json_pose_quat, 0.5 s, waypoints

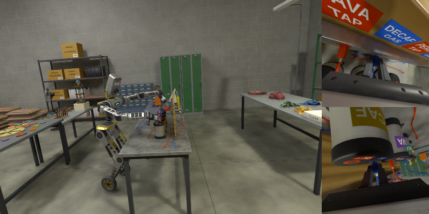R 664 -77 929, 29 82 -50, -94 33 -1, 15. L 722 125 1032, 56 -15 -81, 25 -91 33, 15. Base. Camera 1360 -1930 1500, -33 92 -21, 94 32 -7
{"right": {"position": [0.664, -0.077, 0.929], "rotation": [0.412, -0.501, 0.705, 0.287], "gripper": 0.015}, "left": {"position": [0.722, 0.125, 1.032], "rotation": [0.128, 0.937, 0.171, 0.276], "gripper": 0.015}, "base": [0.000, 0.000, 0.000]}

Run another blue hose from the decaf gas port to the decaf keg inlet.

{"right": {"rotation": [0.412, -0.501, 0.706, 0.286], "gripper": 0.030}, "left": {"rotation": [0.128, 0.937, 0.171, 0.277], "gripper": 0.025}}
